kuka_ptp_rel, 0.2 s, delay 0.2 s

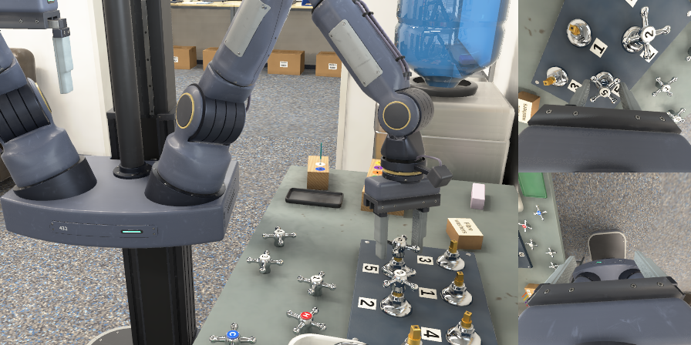R joints -30 25 22 75 -22 97 52, 377 6 346, 0 0 -100, 0 -100 0, 110. L joints 37 15 -23 105 0 39 -39, 283 548 65, 12 4 -99, 35 -94 1, 54. Torso joints 469. Camera 1037 386 495, -92 -8 -37, -9 100 0

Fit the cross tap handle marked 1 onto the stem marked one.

R: PTP_REL {A1 0.00, A2 0.06, A3 -0.01, A4 -0.07, A5 -0.01, A6 0.02, A7 -0.01}
L: PTP_REL {A1 -6.47, A2 -3.69, A3 0.35, A4 1.76, A5 -6.35, A6 4.00, A7 11.41}
